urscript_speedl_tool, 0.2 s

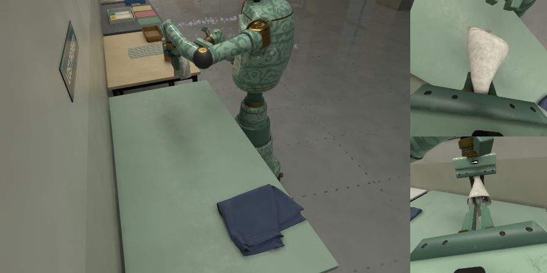R -96 604 1489, -71 22 -67, -70 -12 71, 12. L -178 641 1411, 7 99 7, 69 0 -72, 13. Base. Camera 1791, -2 63 78, 100 3 0

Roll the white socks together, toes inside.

speedl(in_tool([-0.001, 0.002, 0.001, 0.00, 0.00, 0.00]), a=5) # right
rq_move(227) # right
speedl(in_tool([-0.001, -0.002, 0.001, 0.00, 0.00, 0.00]), a=5) # left
rq_move(234) # left
set_base([-0.033, 0.013, 0.02])
